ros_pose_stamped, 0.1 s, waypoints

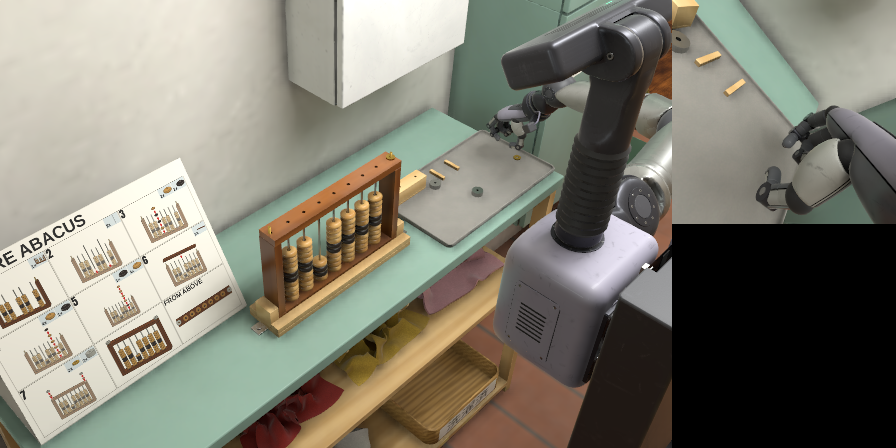R 476 -492 63, 0 1 -100, 100 -2 0, 15, tips 14 20 90, 14 58 92, 5 37 62, -8 34 55. Base. Camera -277 762 1086, 54 -52 -66, -70 -71 0
pose: {position: {x: 0.4757, y: -0.4924, z: 0.0635}, orientation: {x: -0.716, y: -0.698, z: -0.002, w: 0.005}}
gripper: {position: 0.0148}
thumb: {thumb_x: 0.0140, thumb_y: 0.0202, thumb_z: 0.0905}
index: {index_x: 0.0143, index_y: 0.0584, index_z: 0.0915}
middle: {middle_x: 0.0053, middle_y: 0.0368, middle_z: 0.0619}
ring: {ring_x: -0.0081, ring_y: 0.0337, ring_z: 0.0554}
base: {forward: 0.0000, left: 0.0000, turn_left: 0.000}

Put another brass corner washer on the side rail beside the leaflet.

pose: {position: {x: 0.4696, y: -0.5343, z: 0.0372}, orientation: {x: -0.709, y: -0.705, z: 0.002, w: 0.001}}
gripper: {position: 0.0144}
thumb: {thumb_x: 0.0138, thumb_y: 0.0215, thumb_z: 0.0904}
index: {index_x: 0.0143, index_y: 0.0575, index_z: 0.0915}
middle: {middle_x: 0.0053, middle_y: 0.0368, middle_z: 0.0617}
ring: {ring_x: -0.0081, ring_y: 0.0337, ring_z: 0.0555}
base: {forward: -0.0004, left: -0.0001, turn_left: 0.000}
